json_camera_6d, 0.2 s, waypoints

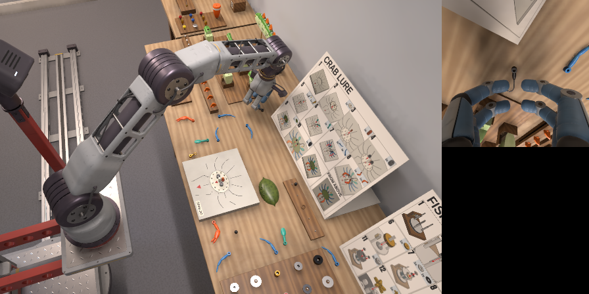R 129 -167 1220, -15 48 86, -61 64 -46, 17, tips 18 -16 131, 18 17 130, -18 17 131, -18 -16 131. Camera 929, 1 -58 -82
{"arm": {"position": [0.129, -0.167, 1.220], "rotation": [0.776, 0.598, -0.201, -0.613, 0.640, -0.464], "gripper": 0.017, "thumb": [0.018, -0.016, 0.131], "index": [0.018, 0.017, 0.130], "middle": [-0.018, 0.017, 0.131], "ring": [-0.018, -0.016, 0.131]}}

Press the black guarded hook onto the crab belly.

{"arm": {"position": [0.130, -0.166, 1.220], "rotation": [0.777, 0.596, -0.200, -0.612, 0.642, -0.463], "gripper": 0.017, "thumb": [0.018, -0.016, 0.131], "index": [0.018, 0.017, 0.130], "middle": [-0.018, 0.016, 0.131], "ring": [-0.018, -0.017, 0.131]}}
